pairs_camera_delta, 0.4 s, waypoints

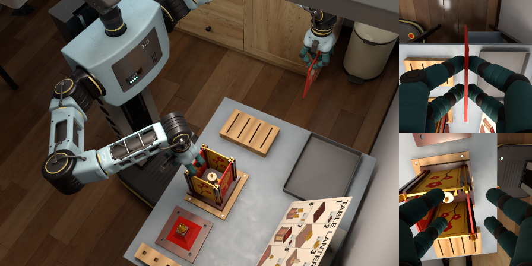R -40 94 1205, 9 47 88, -79 -50 35, 44, tips 18 -30 131, 19 30 131, -19 30 131, -19 -30 131. L 360 -225 1241, 11 50 86, 86 39 -33, 0, tips 19 7 130, 19 -6 130, -19 -6 130, -19 7 130. Base. Camera 1317, -11 -49 -86

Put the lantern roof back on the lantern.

R: position x=-57 y=+113 z=-48 rotation rx=+1.1 ry=+10.9 rz=+18.9 grip=+1 thumb thumb_x=+0 thumb_y=+0 thumb_z=+0 index index_x=+0 index_y=+1 index_z=+0 middle middle_x=+0 middle_y=+0 middle_z=+0 ring ring_x=+0 ring_y=+0 ring_z=+0 | L: position x=-1 y=+0 z=-1 thumb thumb_x=+0 thumb_y=-18 thumb_z=-10 index index_x=+0 index_y=+30 index_z=-22 middle middle_x=+0 middle_y=+30 middle_z=-22 ring ring_x=+0 ring_y=-31 ring_z=-21 | base forward=+0 left=+0 turn_left=+0.0
